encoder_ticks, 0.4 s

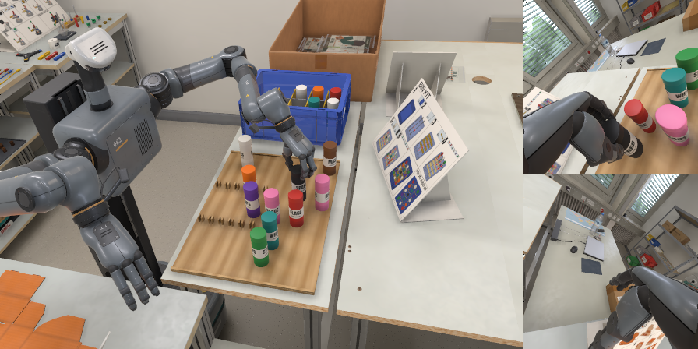R joints 78 119 -58 96 -85 78 -150, 482 -479 1228, -1 1 -100, 87 -49 -1, 96, tips 17 -13 122, 29 106 123, 6 107 125, -18 107 121. L joints 79 68 -72 112 71 -58 44, 626 107 1059, 0 0 -100, -91 41 0, 37, tips 16 -19 124, 26 -72 125, 6 -72 124, -13 -40 61. Torso joints 651. Camera 957 -864 1895, -33 70 -63, 93 36 -8
2930,3399,1389,3142,1075,2936,346,96,17,-13,122,29,106,123,6,107,125,-18,107,121,2950,2818,1233,3320,2856,1390,2548,37,16,-19,124,26,-72,125,6,-72,124,-13,-40,61,651

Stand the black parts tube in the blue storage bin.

2930,3400,1389,3142,1075,2936,346,96,17,-13,122,29,106,124,6,107,125,-18,107,121,2972,2964,1332,3348,3054,1342,2378,22,19,-39,120,25,-63,123,6,-63,121,-13,-41,57,651
